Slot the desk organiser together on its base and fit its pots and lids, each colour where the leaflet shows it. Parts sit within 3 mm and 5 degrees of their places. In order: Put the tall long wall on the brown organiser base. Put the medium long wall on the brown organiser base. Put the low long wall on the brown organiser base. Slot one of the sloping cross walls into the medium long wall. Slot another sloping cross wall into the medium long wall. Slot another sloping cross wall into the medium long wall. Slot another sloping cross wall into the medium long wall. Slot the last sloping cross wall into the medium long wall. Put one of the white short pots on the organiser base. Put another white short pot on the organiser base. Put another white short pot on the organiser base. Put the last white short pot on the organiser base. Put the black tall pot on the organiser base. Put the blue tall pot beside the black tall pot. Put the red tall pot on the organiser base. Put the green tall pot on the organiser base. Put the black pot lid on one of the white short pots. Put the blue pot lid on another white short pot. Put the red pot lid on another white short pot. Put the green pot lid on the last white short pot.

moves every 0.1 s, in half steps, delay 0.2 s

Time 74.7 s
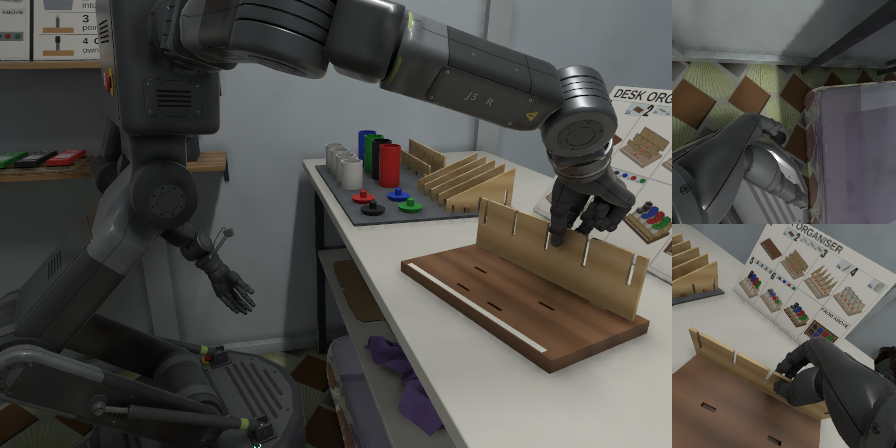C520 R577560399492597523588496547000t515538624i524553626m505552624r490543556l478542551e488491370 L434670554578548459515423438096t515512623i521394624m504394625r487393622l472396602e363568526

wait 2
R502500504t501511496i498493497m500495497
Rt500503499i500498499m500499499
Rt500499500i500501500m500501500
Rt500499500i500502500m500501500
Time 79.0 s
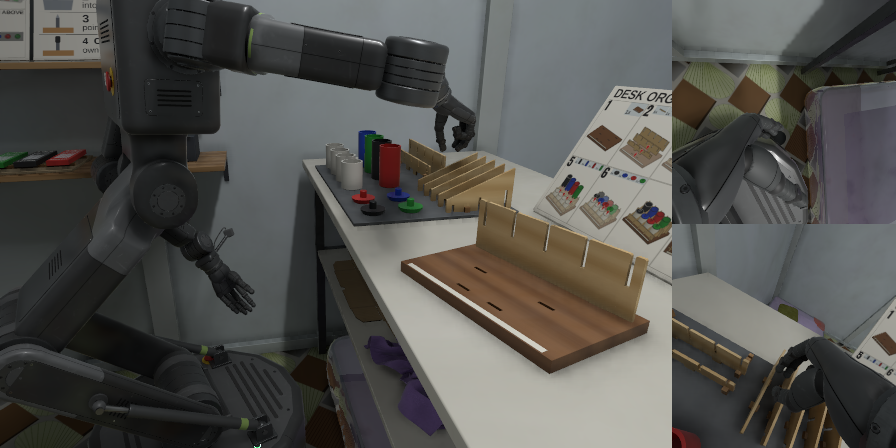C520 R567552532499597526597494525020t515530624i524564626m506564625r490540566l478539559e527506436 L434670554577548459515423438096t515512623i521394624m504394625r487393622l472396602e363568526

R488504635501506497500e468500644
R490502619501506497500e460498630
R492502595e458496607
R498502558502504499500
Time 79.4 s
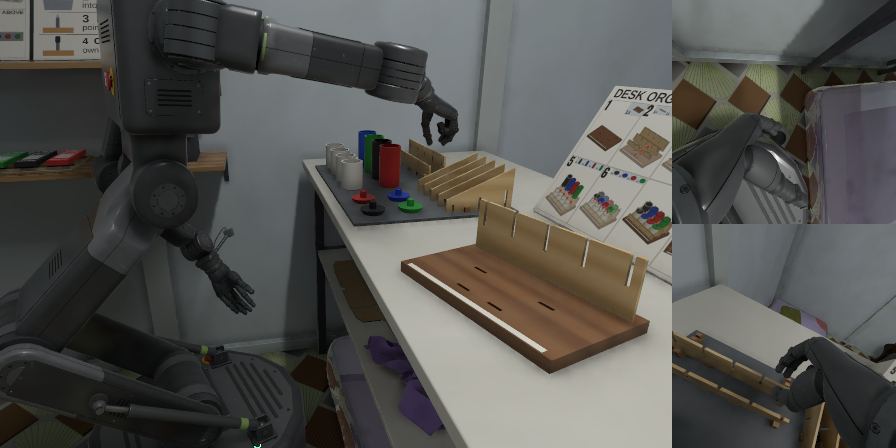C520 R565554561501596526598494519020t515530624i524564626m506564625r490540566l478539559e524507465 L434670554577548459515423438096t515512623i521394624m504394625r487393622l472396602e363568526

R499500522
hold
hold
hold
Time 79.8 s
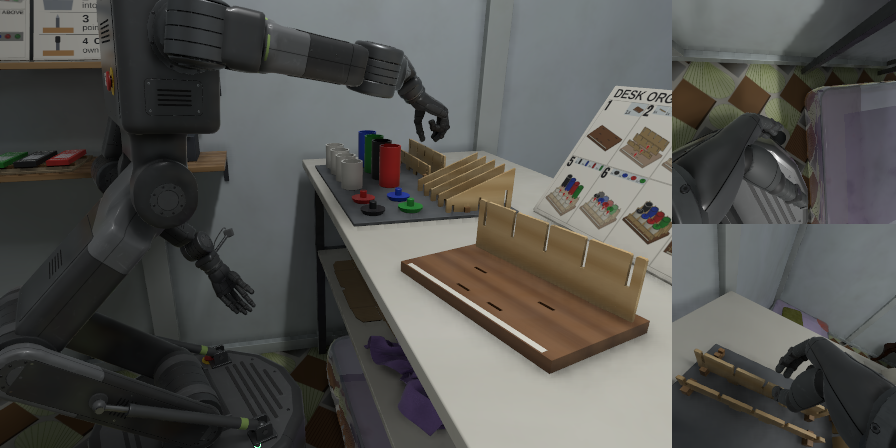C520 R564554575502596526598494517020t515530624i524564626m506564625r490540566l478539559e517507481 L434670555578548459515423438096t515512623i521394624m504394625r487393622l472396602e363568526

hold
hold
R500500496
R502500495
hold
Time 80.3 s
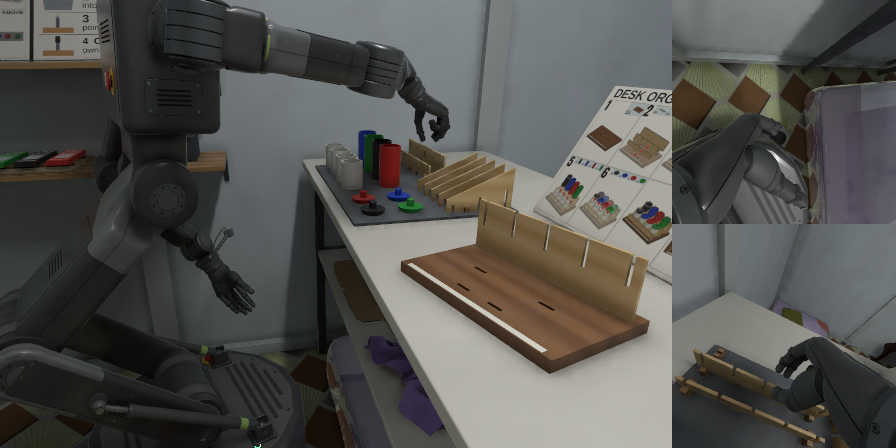C520 R564554574502596527598493517020t515530624i524564626m506564625r490540566l478539559e518507480 L434670554578548459515423438096t515512623i521394624m504394625r487393622l472396602e363568526

hold
R499498498
hold
R499502498
R499518498
R499536498
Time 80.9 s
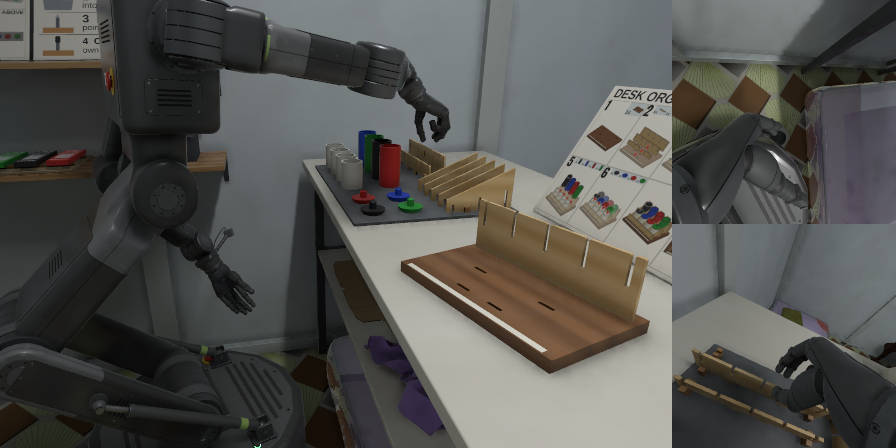C520 R564554574502596527598493517020t515530624i524564626m506564625r490540566l478539559e518507480 L434670555578548459515423438096t515512623i521394624m504394625r487393622l472396602e363568526

R500548500
R500546500499500498500t500504500i500496500m500497500
R500532500t500506500i500494500m500495500
R499514498t500506500i500494500m500495500
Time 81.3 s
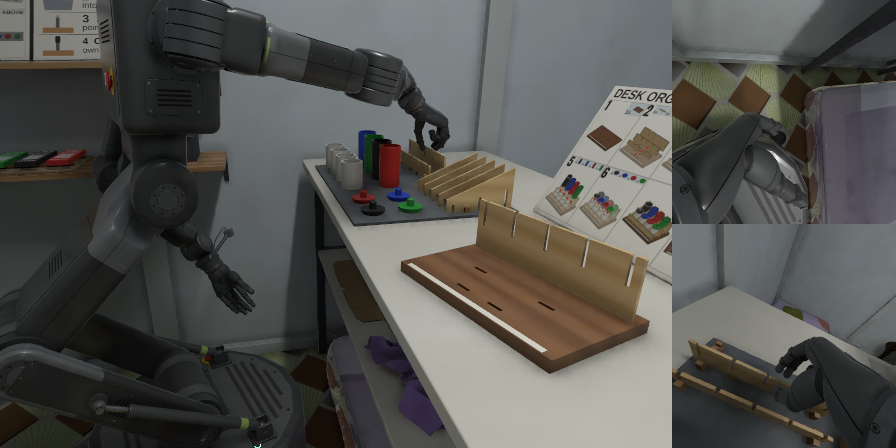C520 R564562574502596527598493517019t515530624i524564626m506564625r490540566l478539559e517510480 L434670555577548459515423438096t515512623i521394624m504394625r487393622l472396602e363568526

Rt500505500i500494500m500495500
Rt500505500i500494500m500495500
Rt500505500i500493500m500495500
R502498499t500505500m500495500
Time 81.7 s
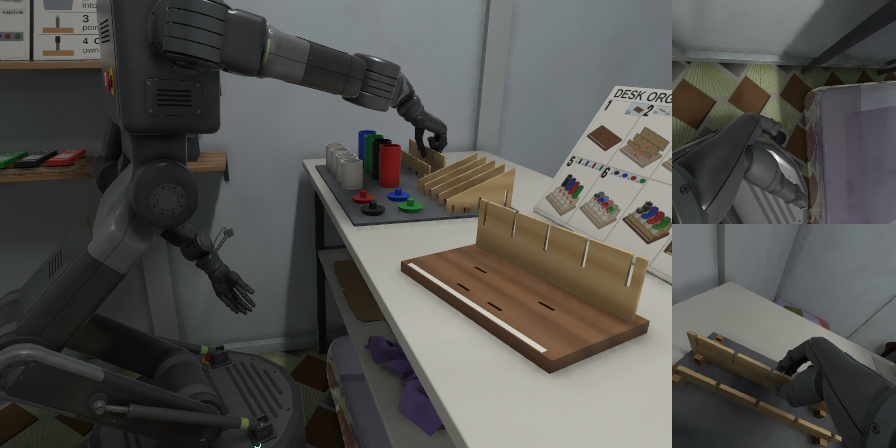C520 R564565574503596526598493517006t515536625i524557626m506558625r490540566l478539559e516512481 L434670555578548459515423438096t515512623i521394624m504394625r487393622l472396602e363568526

Rt500502500i499497499
Rt501509497i498494498m500497498r500500499
Rt502516494i498492497m500495497r500500497l501500497
Rt502520492i497490496m500493496
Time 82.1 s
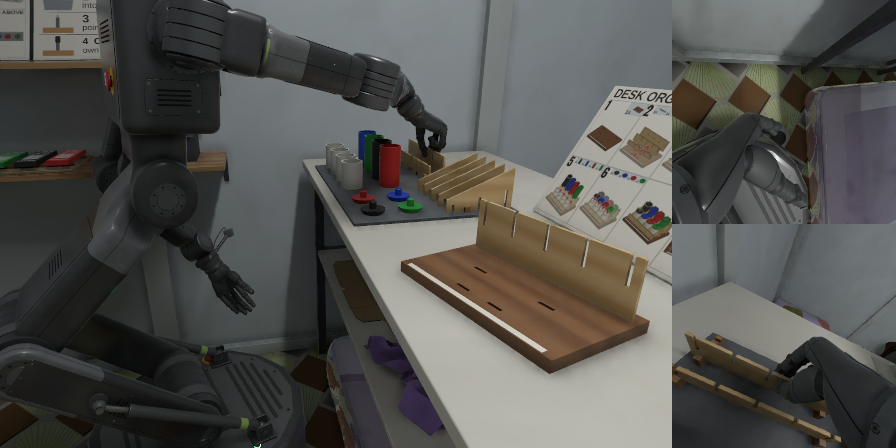C520 R564565574503596526598493517002t515537626i524554626m506554626r490540566l478539559e516512481 L434670554578548459515423438096t515512623i521394624m504394625r487393622l472396602e363568526

Rr500500497
R499496498t502518493m499493496r500500497l501500498
R499484498l501501498
R499470498r500500497l500500498
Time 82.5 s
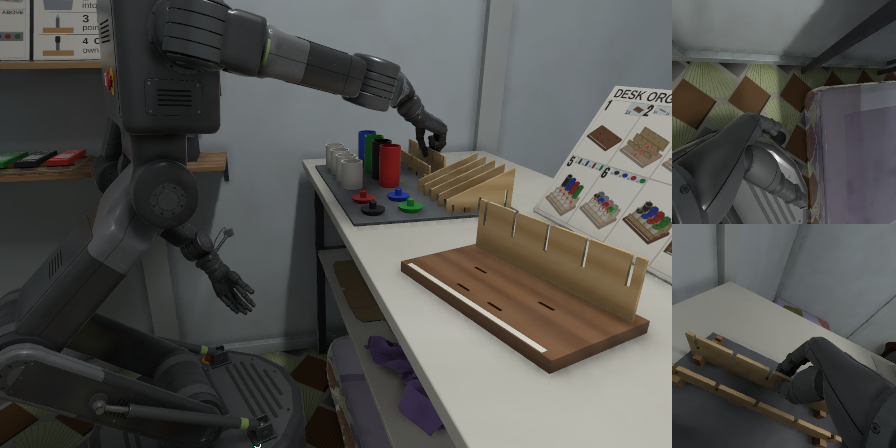C520 R564565574503596526598493517000t515539625i524554626m507554626r490540563l479539556e516512481 L434670554578548459515423438096t515512623i521394624m504394625r487393622l472396602e363568526

R500460500r500500497l500500498
R502462499
R502474499r500501497l500501498
R499490498
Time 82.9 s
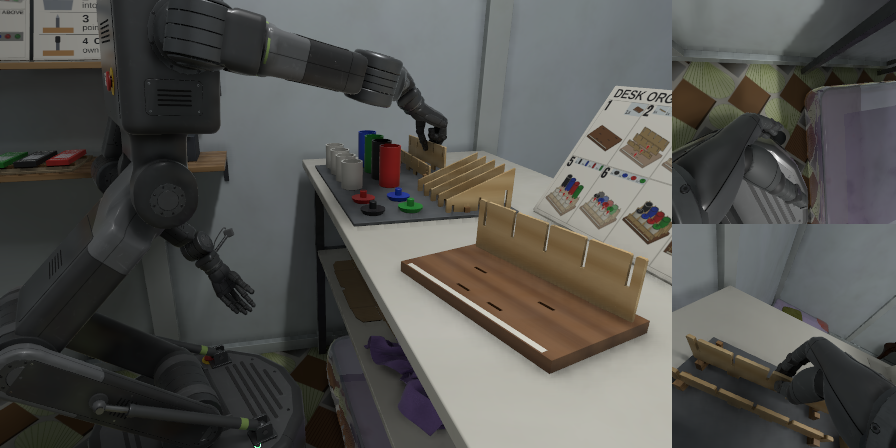C520 R564560574503596526598492517000t515539625i523554626m506554625r491540559l479540554e517511480 L434670554578548459515423438096t515512623i521394624m504394625r487393622l472396602e363568526

hold
Rr499501499l500501499
hold
R500480496e506484495
R500450491t502517493r500502499e514470487
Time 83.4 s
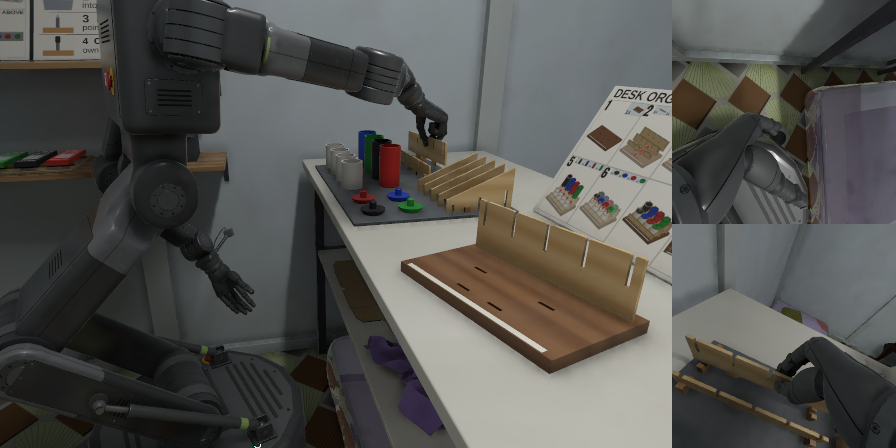C520 R564558574503596526598493517000t515539625i523554626m506554625r490541557l479541552e517509480 L434670554578548459515423438096t515512623i521394624m504394625r487393622l472396602e363568526

R502434460500498500500e531470451
R499448410501496502500e545484399
R501466370501494502500e549494360
R500480353501494502500e538498345
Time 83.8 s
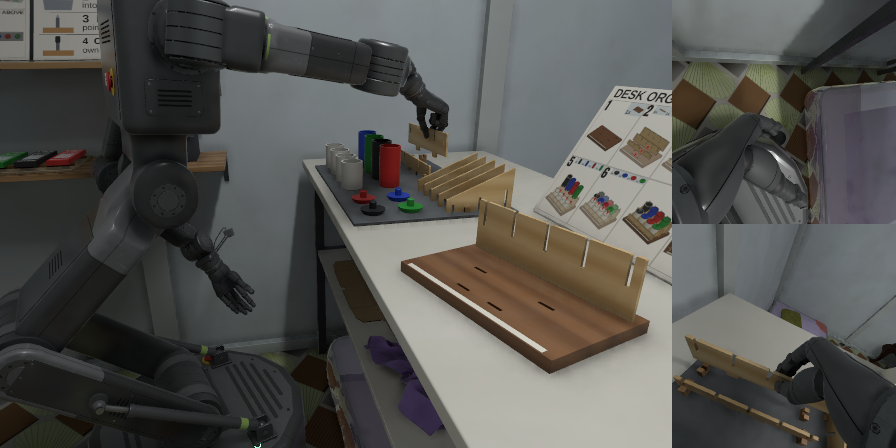C520 R564550571503596526598492517000t514539624i523554626m506554625r490543556l478541551e520505476 L434670555578548459515423438096t515512623i521394624m504394625r487393622l472396602e363568526

R499490351501494502500e522498343
R500490353501494502500
R499492351501494502500
R497492352499494503500
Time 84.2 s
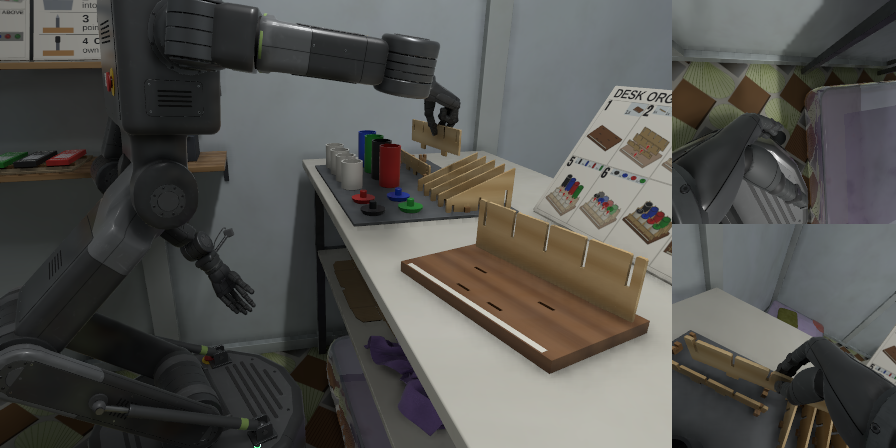C520 R564545544502596527598492521000t514539624i523554626m506554625r490543556l478541551e528504446 L434670554578548459515423438096t515512623i521394624m504394625r487393622l472396602e363568526

R499492351499492503500
R500490353501492502500e453476357
R500492353501494502500
R499490356501494502500
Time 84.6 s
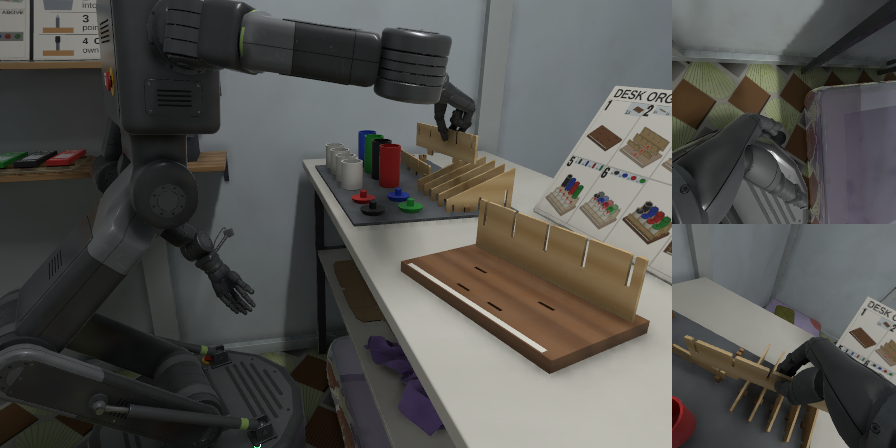C520 R564544514500596528597493525000t514539624i523554626m506554625r490543556l478541551e524503416 L434670554578548459515423438096t515512623i521394624m504394625r487393622l472396602e363568526

R500490358498494501500
R500490358498494501500
R500492358501494502500
R500490358501494502500
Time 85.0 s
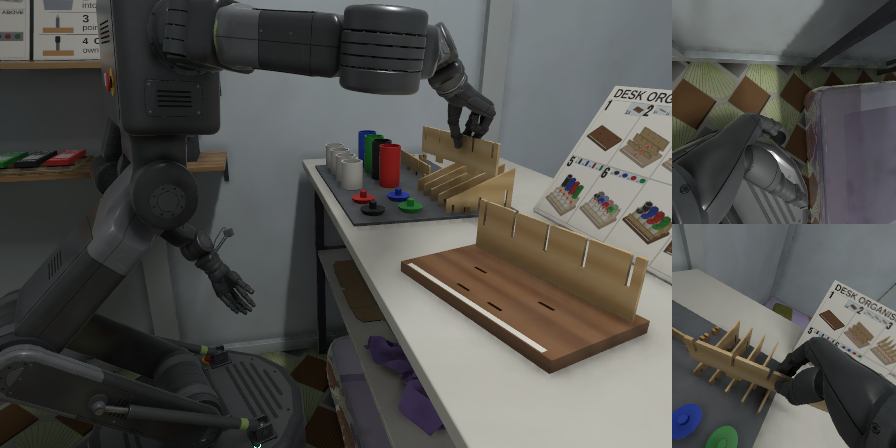C520 R564542483499596528595493529000t514539624i523554626m506554625r490543556l478541551e510498389 L434670554578548459515423438096t515512623i521394624m504394625r487393622l472396602e362568526

R500490358501494502500
R500490358501494502500
R502492357500494500500
R502492357500494500500e423482464
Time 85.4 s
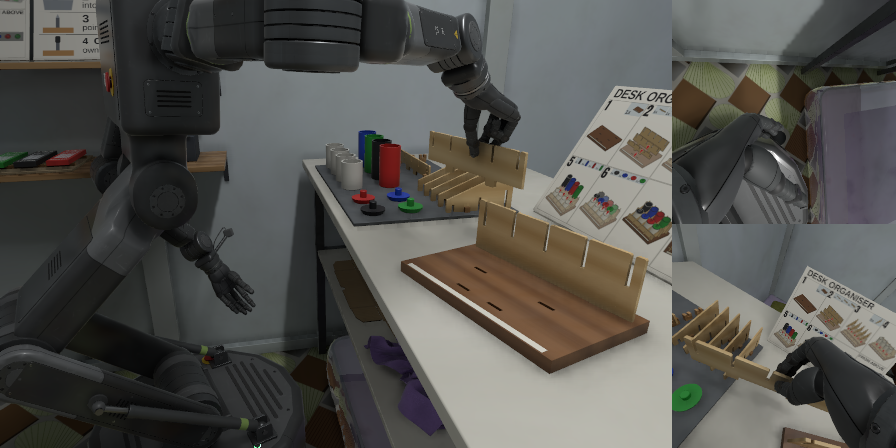C520 R563540453497596528594494533000t514539624i523554626m506554625r490543556l478541551e491491372 L434670554578548459515423438096t515512623i521394624m504394625r487393622l472396602e362568526

R500490358498494501500
R501488359501492502500
R501494359501492502500
R501498359500494500500
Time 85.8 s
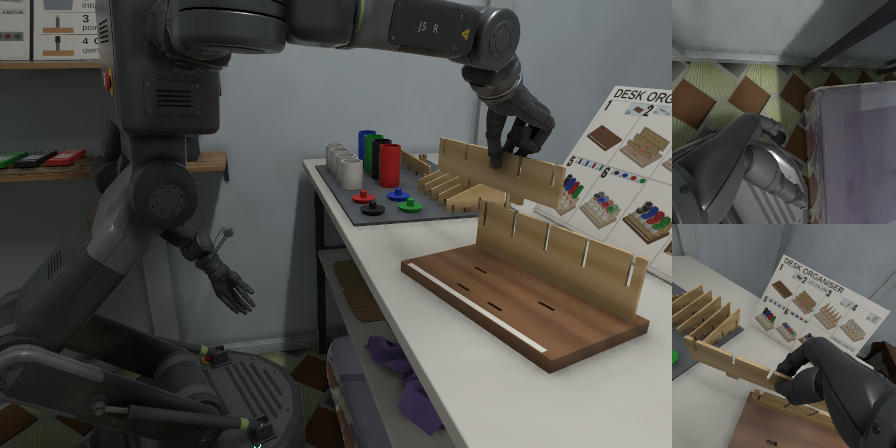C520 R563539423496596529593493536000t514539624i523554626m506554625r490543556l478541551e475487364 L434670554578548459515423438096t515512623i521394624m504394625r487393622l472396602e363568526

R499530386498494501500
R499582430
R501610473
R501602493
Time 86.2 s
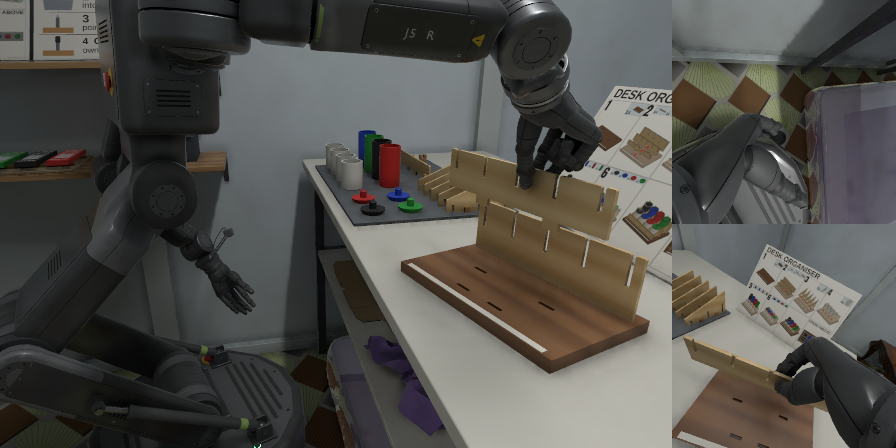C520 R563540395494595529591494540000t514539624i523554626m506554625r490543556l478541551e469487362 L434670554578548459515423438096t515512623i521394624m504394625r487393622l472396602e363568526

R501568502
R499532503
hold
hold
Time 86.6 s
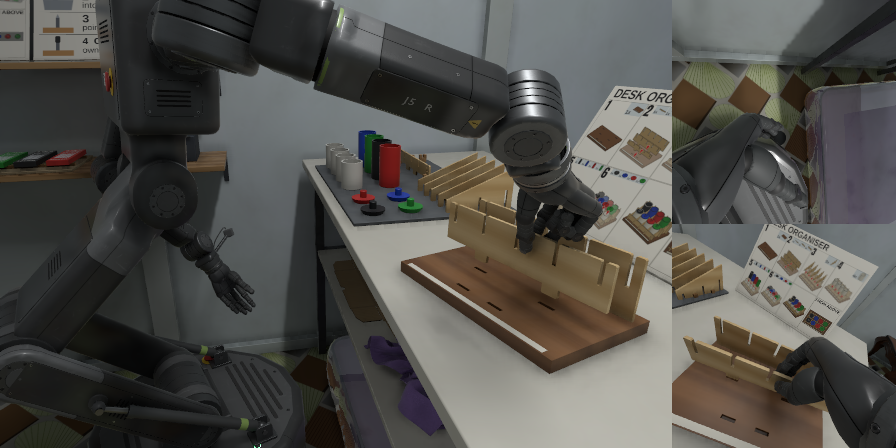C520 R563560391493596529591494541000t514539624i523554626m506554625r490543556l478541551e473490364 L434670554578548459515423438096t515512623i521394624m504394625r487393622l472396602e363568526

hold
hold
hold
R501498506
R501496508
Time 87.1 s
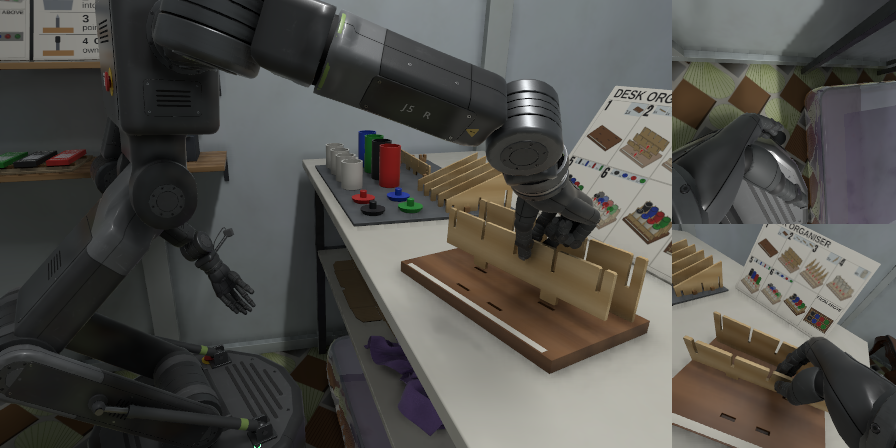C520 R563561391493596528591494541000t514539624i523554626m506554625r490543556l478541551e473490364 L434670554578548459515423438096t515512623i521394624m504394625r487393622l472396602e363568526

hold
hold
hold
R499500503502500499500
R500504504502502499500
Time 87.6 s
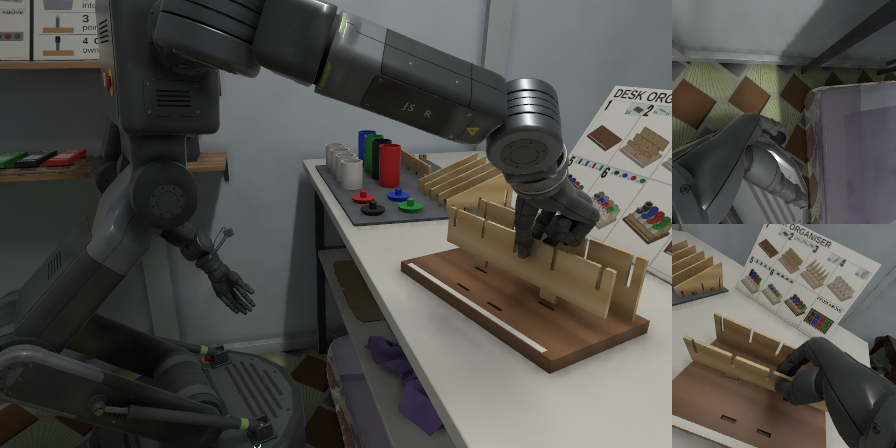C520 R563561392493596528591494541000t514539624i523554626m506554625r490543556l478541551e473490364 L434670554578548459515423438096t515512623i521394624m504394625r487393622l472396602e363568526

R502508504502504499500
R502510504
R501510502499502498500
R501508502
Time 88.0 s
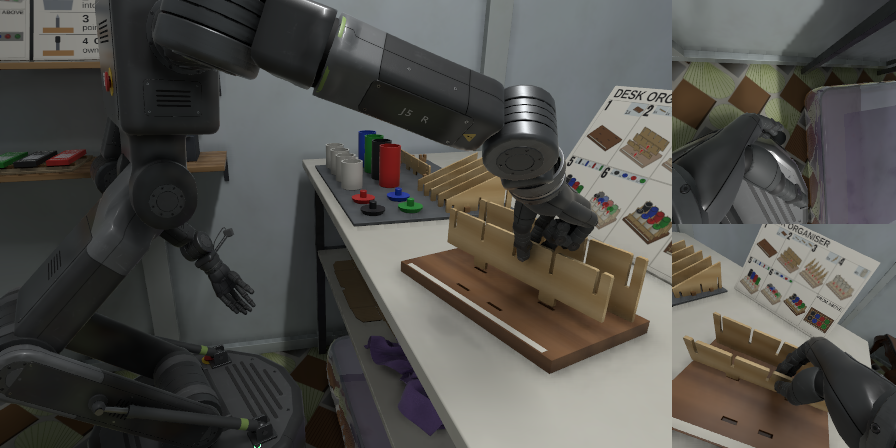C520 R563562392494595530592493540000t514539624i523554626m506554625r490543556l478541551e473490364 L434670554578548459515423438096t515512623i521394624m504394625r487393622l472396602e363568526

R499510503
R502510504
R502510504
R501508502
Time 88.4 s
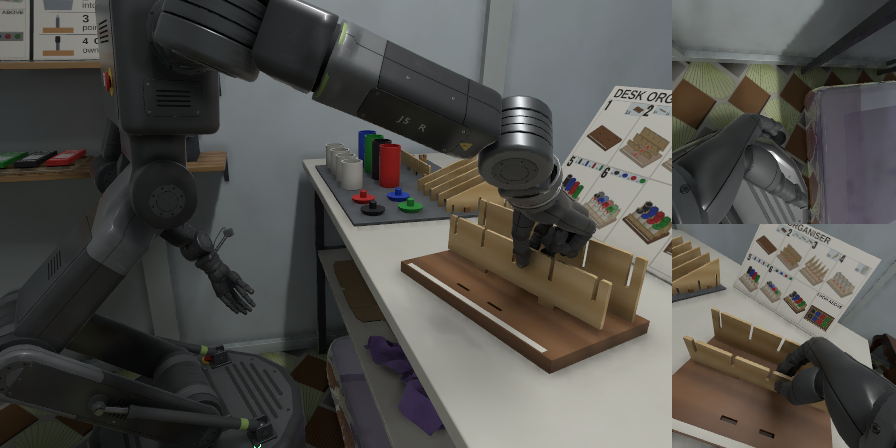C520 R563565392495595529592493539000t514539624i523554626m506554625r490543556l478541551e474491364 L434670554578548459515423438096t515512623i521394624m504394625r487393622l472396602e363568526

R501506502
R501502502
hold
hold
